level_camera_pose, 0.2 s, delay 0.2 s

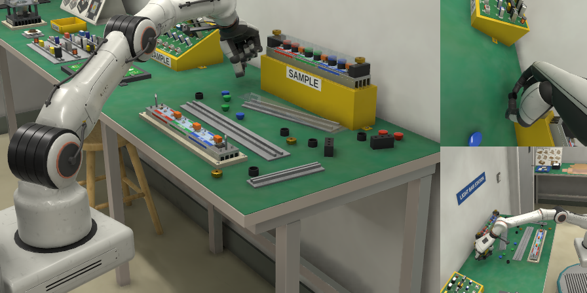R 53 655 2074, 28 96 -2, 15 -2 99, 7, tips 24 45 155, 25 85 157, 9 63 94, -15 59 84, -31 57 76. Base. Camera 688, -1 39 92, 100 3 0
R513664768528596498515498599007t500500500i500500500m500500500r500500500l500500500 B500500500

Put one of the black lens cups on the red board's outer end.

R505653757527596495525498597004t500503499i500497499m500499500l501500499
